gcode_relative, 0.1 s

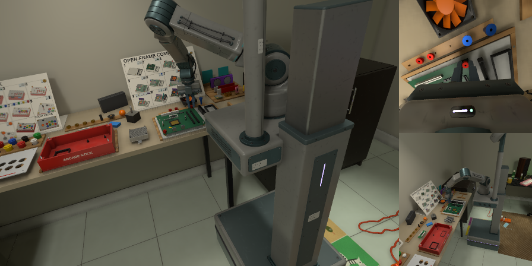R 481 192 42, 0 0 -100, -35 -94 0, 14. Base. Camera -582 492 544, 81 -25 -52, -35 -93 -11

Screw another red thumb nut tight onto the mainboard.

G91 G1 X0.0 Y0.0 Z0.0 A0.1 B0.0 C-0.2 S24.9
